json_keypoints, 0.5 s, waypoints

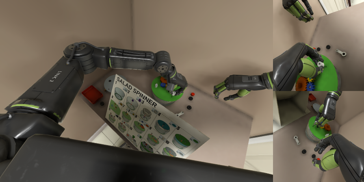R 386 -349 203, 0 0 -100, 36 93 0, 21, tips 15 29 125, 24 65 126, 7 65 125, -10 40 66, -21 40 59. L 413 -147 150, 0 0 -100, -17 99 0, 7, tips 14 -35 124, 24 -57 126, 6 -57 125, -10 -43 56, -22 -41 51. Base. Head 9 56. Camera 93 8 604, 55 9 -83, 15 -99 0
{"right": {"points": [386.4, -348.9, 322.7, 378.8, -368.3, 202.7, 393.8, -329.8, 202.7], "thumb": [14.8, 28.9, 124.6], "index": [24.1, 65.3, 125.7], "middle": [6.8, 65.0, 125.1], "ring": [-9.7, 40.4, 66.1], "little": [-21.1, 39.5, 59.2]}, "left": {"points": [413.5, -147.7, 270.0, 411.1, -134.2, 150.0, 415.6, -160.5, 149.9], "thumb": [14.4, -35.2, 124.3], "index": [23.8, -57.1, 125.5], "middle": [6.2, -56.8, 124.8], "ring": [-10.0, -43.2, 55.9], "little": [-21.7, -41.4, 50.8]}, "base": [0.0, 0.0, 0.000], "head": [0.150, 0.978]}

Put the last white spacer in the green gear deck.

{"right": {"points": [386.3, -349.0, 322.7, 378.7, -368.4, 202.7, 393.8, -329.8, 202.7], "thumb": [14.8, 28.1, 124.6], "index": [24.2, 65.0, 125.8], "middle": [6.8, 64.8, 125.3], "ring": [-9.8, 40.2, 65.8], "little": [-20.8, 39.5, 59.2]}, "left": {"points": [413.3, -147.9, 246.0, 411.5, -137.6, 126.1, 414.9, -157.3, 126.0], "thumb": [16.2, -46.2, 121.0], "index": [22.2, -50.1, 123.0], "middle": [5.9, -53.1, 123.2], "ring": [-10.2, -43.5, 55.6], "little": [-21.1, -41.0, 51.2]}, "base": [0.0, 0.1, 0.000]}
